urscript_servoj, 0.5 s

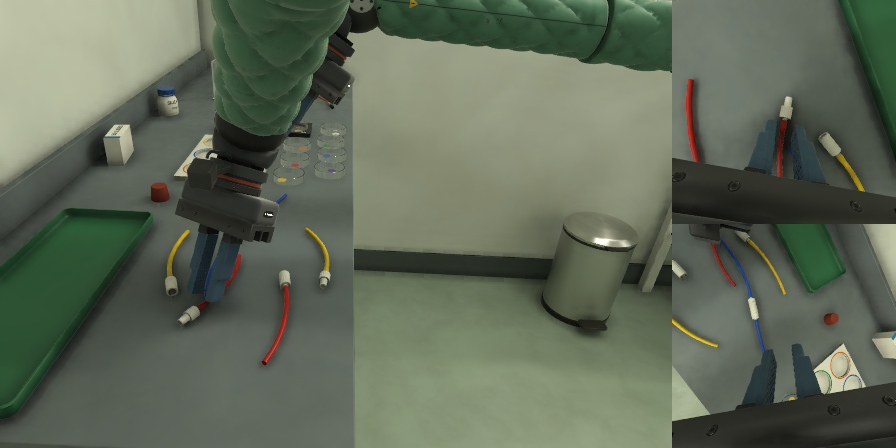R joints 92 -3 -85 51 -84 61 -73, 992 312 154, 22 51 -83, 76 44 47, 19. L joints -59 142 30 86 102 -78 -36, 840 511 28, -17 45 -88, 93 37 0, 19. Torso joints 553. Camera 372 703 391, 67 -56 -48, -62 -78 4
servoj([1.5982, -0.0491, -1.4898, 0.8886, -1.4603, 1.0655, -1.2817]) # right
rq_move(210) # right
servoj([-1.0246, 2.4806, 0.5151, 1.4945, 1.7862, -1.3586, -0.6255]) # left
rq_move(212) # left
set_torso([0.553])

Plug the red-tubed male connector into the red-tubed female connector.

servoj([1.5982, -0.0488, -1.4899, 0.8895, -1.4605, 1.0652, -1.2811]) # right
servoj([-1.0412, 2.4778, 0.5118, 1.4933, 1.7789, -1.3428, -0.6207]) # left
